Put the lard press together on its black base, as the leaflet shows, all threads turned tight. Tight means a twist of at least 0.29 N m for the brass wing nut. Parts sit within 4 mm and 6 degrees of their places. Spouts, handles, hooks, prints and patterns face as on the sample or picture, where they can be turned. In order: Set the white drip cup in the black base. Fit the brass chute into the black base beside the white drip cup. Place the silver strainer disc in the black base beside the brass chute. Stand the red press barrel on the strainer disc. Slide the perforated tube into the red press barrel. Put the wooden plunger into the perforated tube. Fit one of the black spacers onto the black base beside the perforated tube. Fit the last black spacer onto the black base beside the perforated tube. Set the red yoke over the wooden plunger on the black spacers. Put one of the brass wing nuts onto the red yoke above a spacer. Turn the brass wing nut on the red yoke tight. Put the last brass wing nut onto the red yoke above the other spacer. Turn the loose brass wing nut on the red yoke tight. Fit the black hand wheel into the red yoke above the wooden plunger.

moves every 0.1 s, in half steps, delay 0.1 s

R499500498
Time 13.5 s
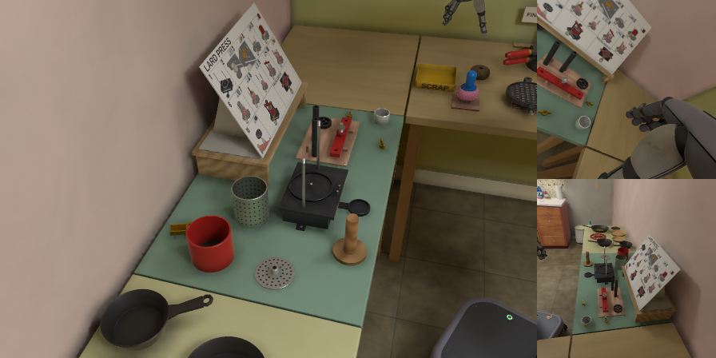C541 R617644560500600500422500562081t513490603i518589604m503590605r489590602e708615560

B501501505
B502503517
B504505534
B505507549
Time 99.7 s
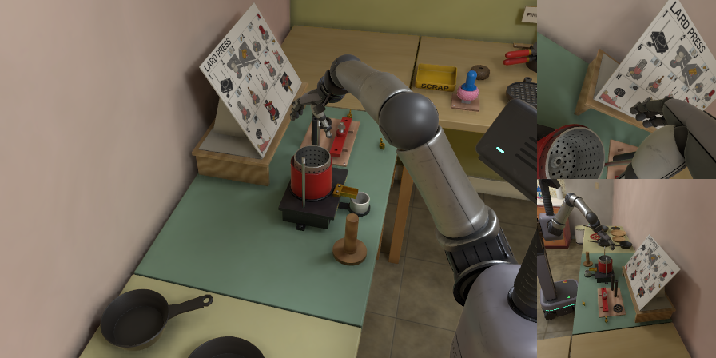C541 R516678502503600499432502573081t513482599i518596600m503597601r489597598e549618416

R501498497
hold
hold
R501500497
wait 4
B497497503
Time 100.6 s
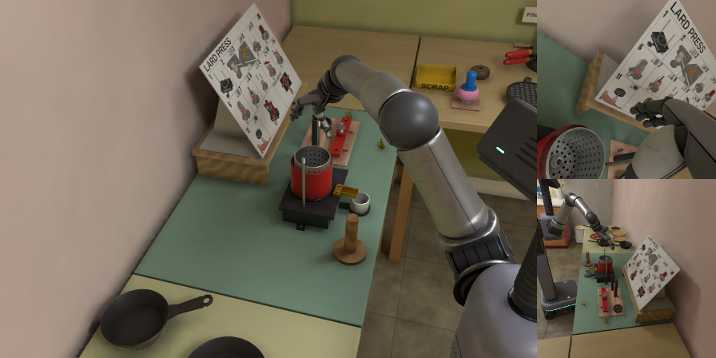C541 R516678502502600499432502573081t513482599i518596600m503597601r489597598e549618416

B491493507
B483488512
B476483517
B470478522
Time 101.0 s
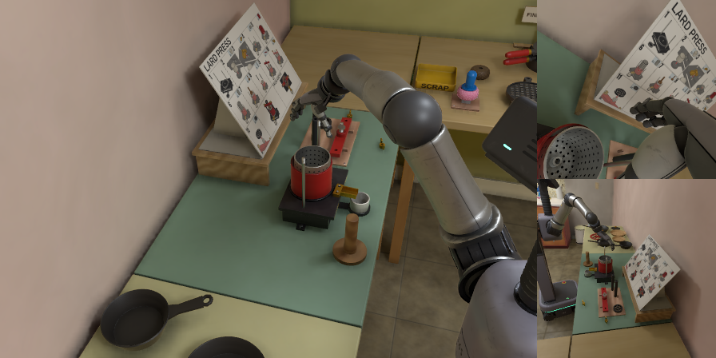C541 R517678503503600500429502571081t513482599i518596600m503597601r489597598e554618419

B465473526
B460469530
B456465534
B452463537
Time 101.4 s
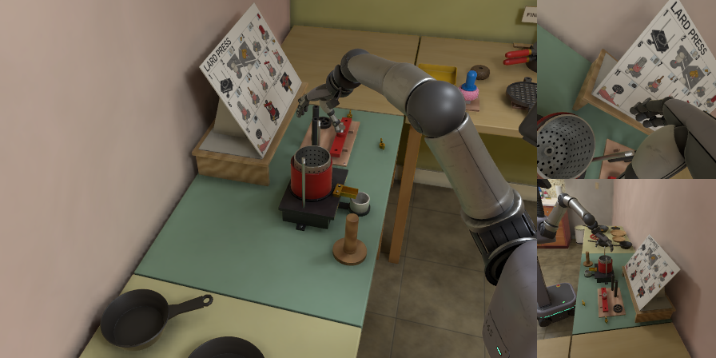C541 R522678508503600500423502564081t513482599i518596600m503597601r489597598e566618427

B449460539
B447458541
B445457542
B444456542
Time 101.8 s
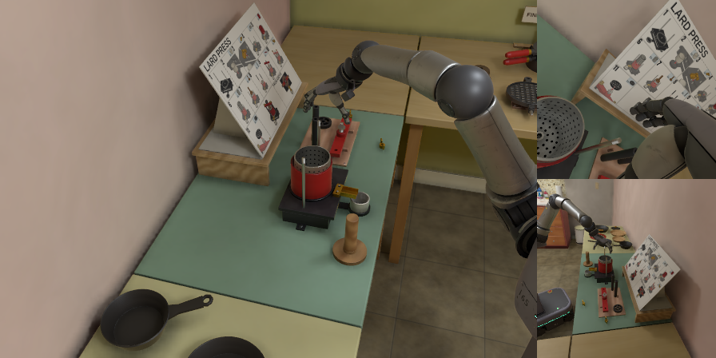C541 R527678515503600500416502555081t513482599i518596600m503597601r489597598e581618440

B444456542
B445457542
B447459541
B450460539
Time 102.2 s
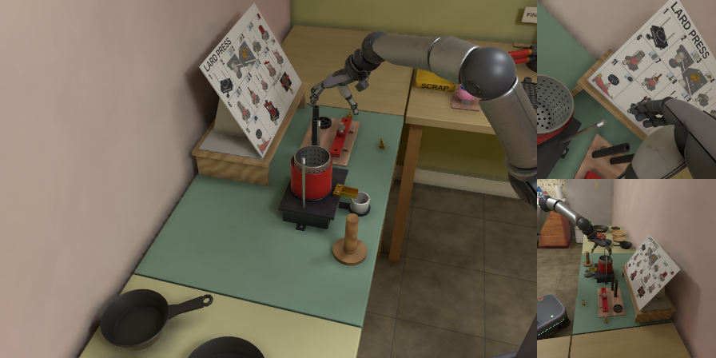C541 R532678523502600500410502544081t513482599i518596600m503597601r489597598e595618455

B453463536
B457466533
B461470530
B466474526
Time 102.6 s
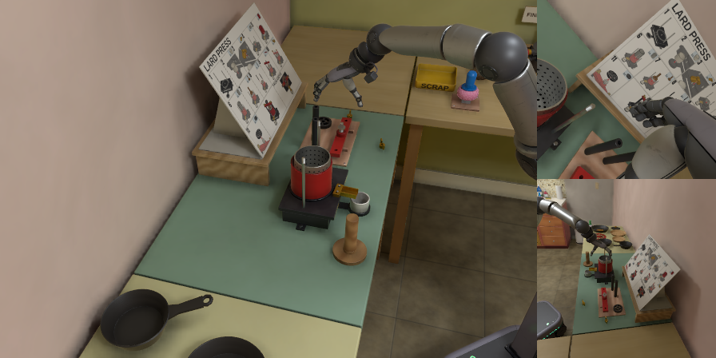C541 R535678530502600500406502534081t513482599i518596600m503597601r489597598e604618469

B472479521
B479484516
B485489511
B492494506
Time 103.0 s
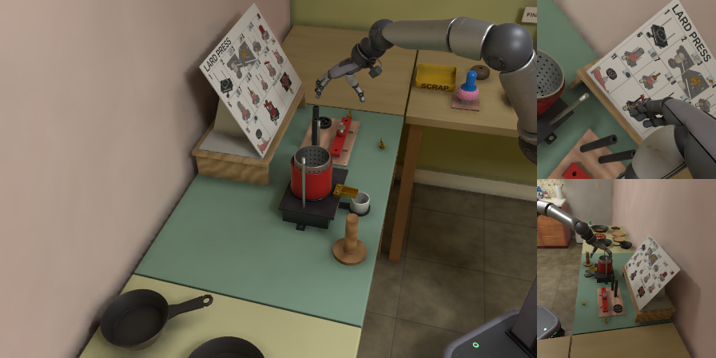C541 R537678534502600501404502529081t513482599i518596600m503597601r489597598e608618476

hold
hold
hold
hold
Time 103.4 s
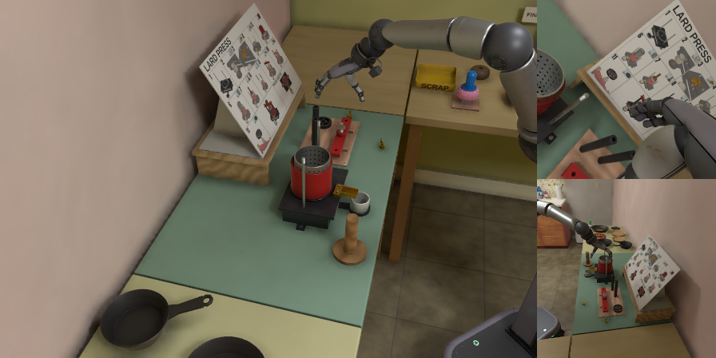C541 R536678533502600501404502529081t513482599i518596600m503597601r489597598e609618476

Rt500503502i501497502m501498501r500485503
Rt500506503i502495503m501495503r500456496
Rt500507504i502494504m502493504r502441472
Rr502455457
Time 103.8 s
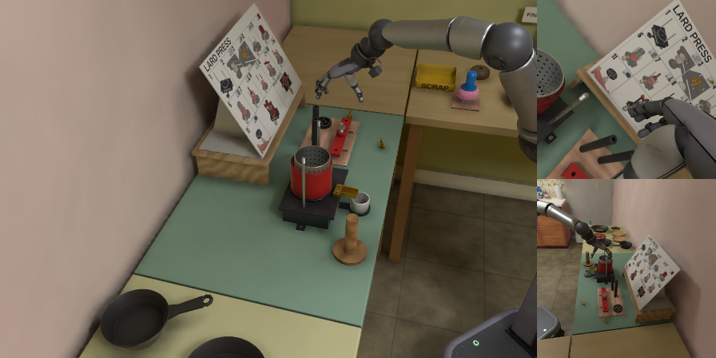C541 R536678534502600501404502529081t513486602i519592603m504593604r489553593e608618477

Rr502480466
Rr501496485
Rr501499494
Rr500500496
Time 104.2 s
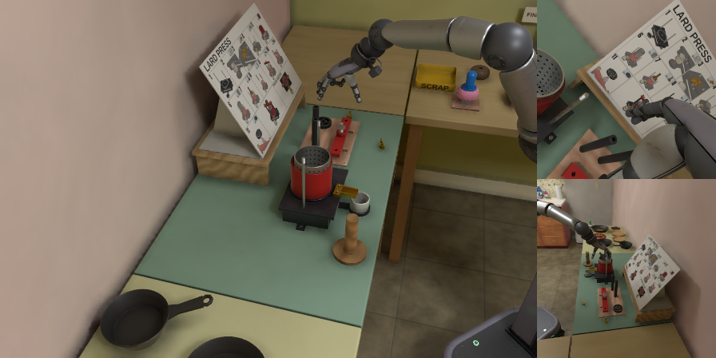C541 R536678534502600501404502529081t513489603i520590604m505590605r492533559e608618477

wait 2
Rr500500499
R500494493500498500500t500510501i500491501m500494500
R498484478500494500500t500516501i500485501m500487500
R493476455500486500500t500515501i500486501m500488500
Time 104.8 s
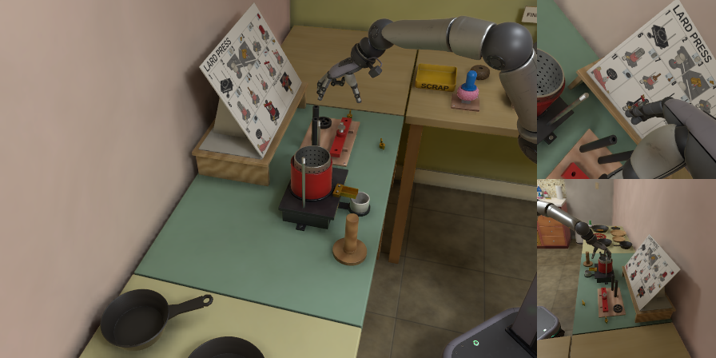C541 R536678533503600501404502528078t513495604i520584605m505587605r491533556e609618476

R487480423500476500500t500512500i500488500m500488500
R481494396500468500500t500506500i500489500m500488500
R479508381498464501500t500507500i500496500m500488500
R480518378498464501500t500506500i500495500m500495500e515496467
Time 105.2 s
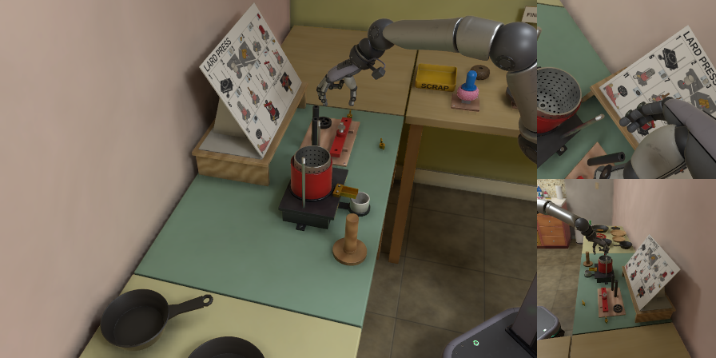C541 R534676519502600501401502514048t513509604i520568605m505570605r492533555e612616471

R482524379498464501500t500501500i500499500m500501500e511498469
R484528378498462501500t500507499i500495499m500498499r500500499e511500472
R487530378498462501500t500499500i500499500m500499500r500501500
R490530379498462501500t500510499i500495500m500494500r500500499
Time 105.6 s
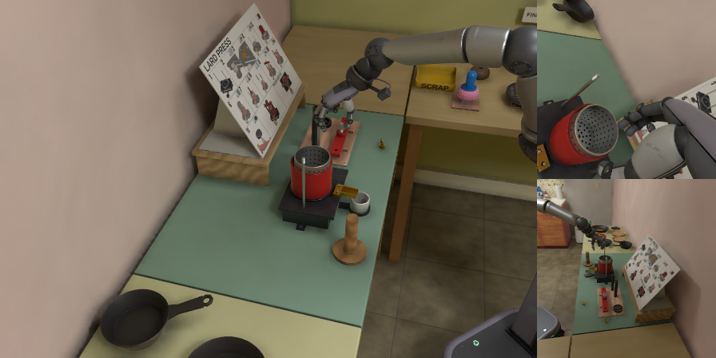C541 R530680498502600501400502491038t513514604i520564605m505567605r491533555e614616466

R494534378498464501500t500499500i500501500m500500501r500500501
R499536378499464503500i500501500m500499500
R507538380499464503500e504502481
R516542383498464501500
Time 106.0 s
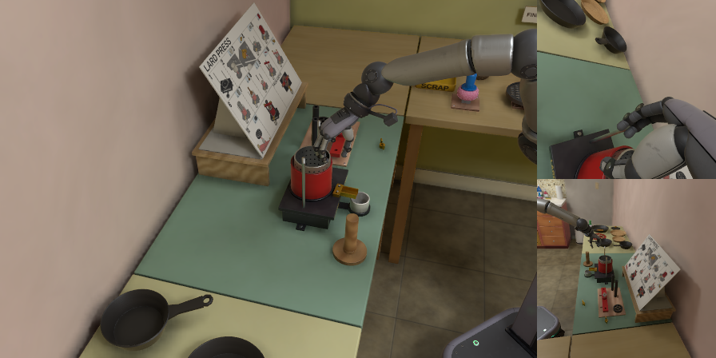C541 R529687476501600501405501469037t513515604i520564605m505565605r492534556e616616463

R530548394498466501500
R542554409498468501500
R544554439500476500500
R538548467500484500500
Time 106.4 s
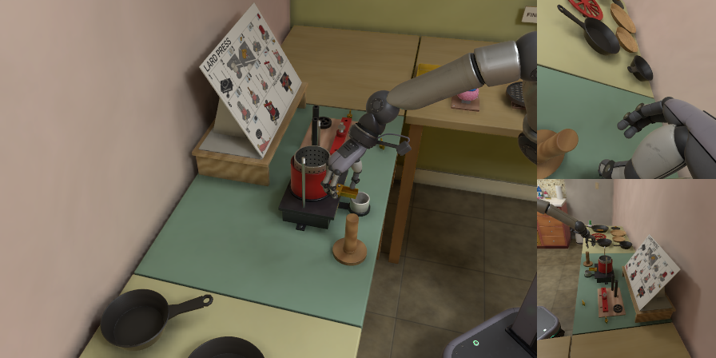C541 R534696458500600500413500450038t513514604i520565605m505564605r492534556e617615463

R524532485
hold
hold
hold
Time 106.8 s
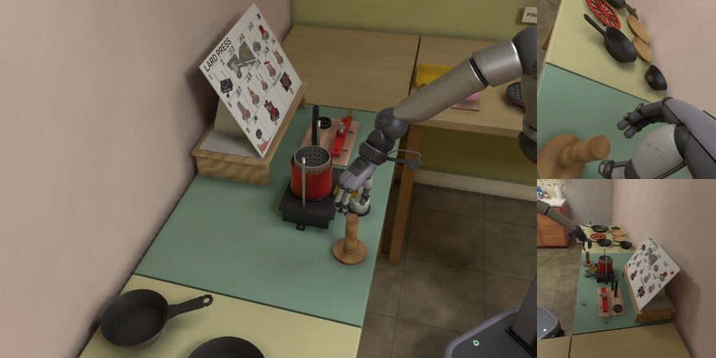C541 R538701455500600500416500446038t513514604i520565605m505564605r492534556e617615465

R500520496e486506504
R498542494e474512514
R498556494e466514524
R500552496e467514530
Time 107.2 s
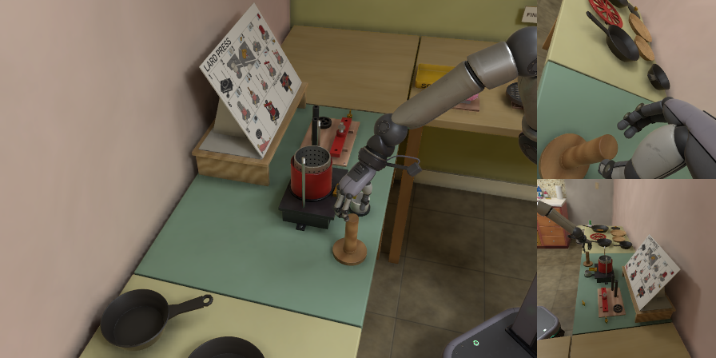C541 R537707455500600500416500446038t513514604i520565605m505564605r492534556e613616467

R502534499e477510524
R502516499e489506512
Re496502505
hold
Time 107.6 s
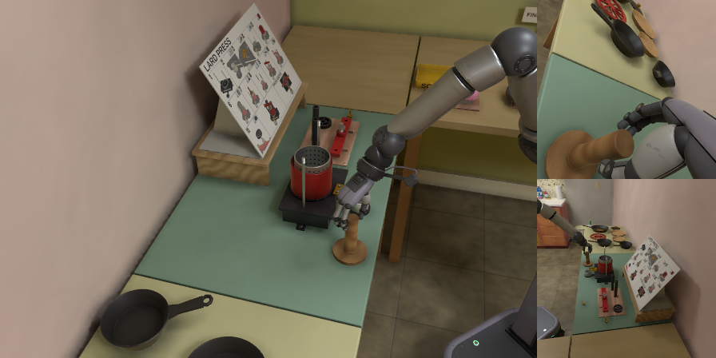C541 R537712455500600500416500446038t513514604i520565605m505564605r492534556e610618470

hold
Rt500504500i500496500m500496500
Ri500495500
Rt500504500i500495500m500495500
Rt500504500i500495500m500495500
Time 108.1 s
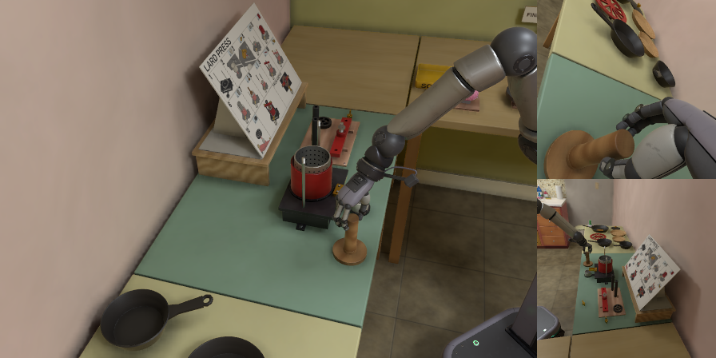C541 R537712455500600500416500446030t513518604i520560605m505560605r492534556e610618470

Ri500495500m500496500
Rt500503500i500495500m500495500
Rt500499500i500499500m501500500
Rt500508499i500497499m500497499r500500499
Rt501516496i499494498m500494497r500500497
Rt502520494i499491497m499492496
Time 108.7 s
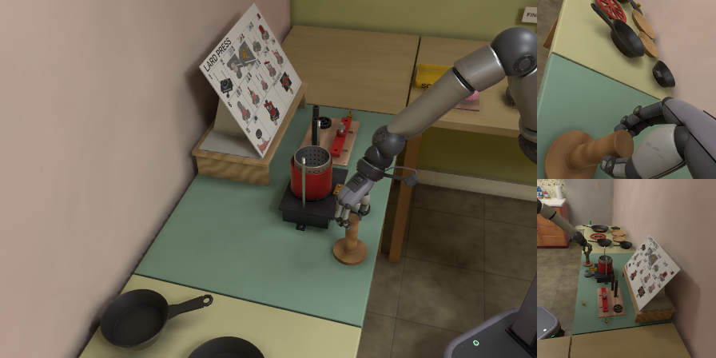C541 R537712455500600500416500446025t513519604i520557605m506557605r492534555e610618470

R502494499m499492497
R502470499t502516496i499491498r500500498
R501440502498500501500t501512497i499492498m500493498r500500498
R501406509498502501500r500500498e551480454
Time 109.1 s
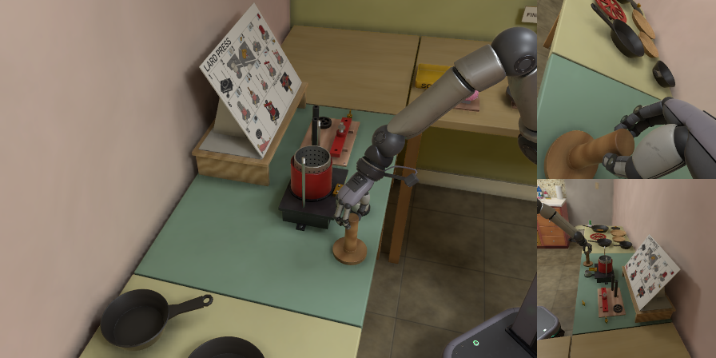C541 R537709455500600500416500446023t513521604i520557605m505556605r492534552e613616468

R498382520500506500500t501514496r500500498
R495372536500510500500t501516496i498491498m500493498r500500498
R491376553500516500500t501518495i498490497m500492497r500500498
R487388572500522500500t501519495i498489497m500491497r500501498
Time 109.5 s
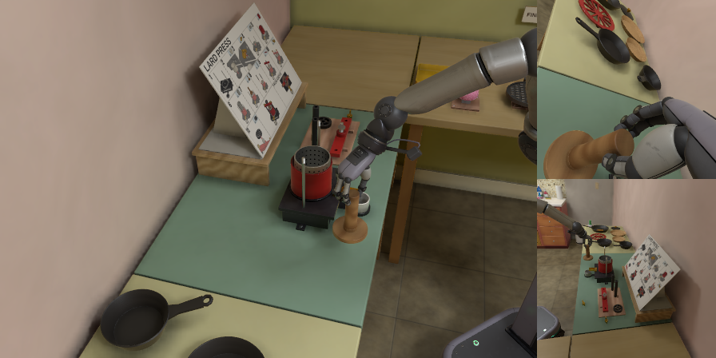C541 R536689459500600499414500449023t513521604i520557605m505556605r492534550e622613462

R483402589502526499500e506498498
R477418602502530499500r500501499e488502507
R471432611502532499500e474506519
R463446618500534500500e462510529
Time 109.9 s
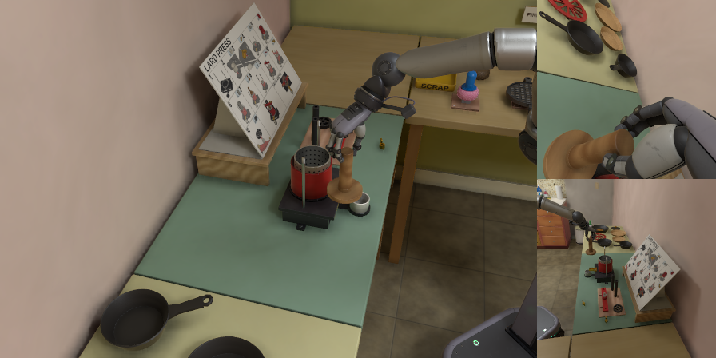C541 R533672475500600500407500464022t513521604i520556605m505556605r492535548e621613463

R456458618501536502500t502519494r500501499
R445474611501536502500
R437490594503534501500
R441516561502526499500
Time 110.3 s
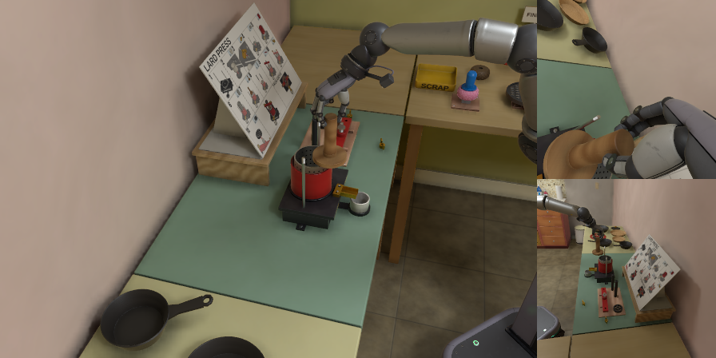C541 R524666496500600500401500485022t513521604i520556605m505556605r491536547e611617470

R456534528502516499500
R475530506501508502500
R492514498
hold
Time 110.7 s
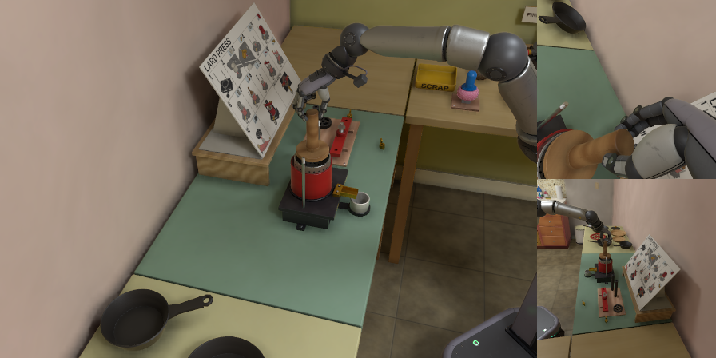C541 R516671502501600500400501495022t513521604i520556605m505556605r491536547e605621471

hold
hold
R504500500
R506502501
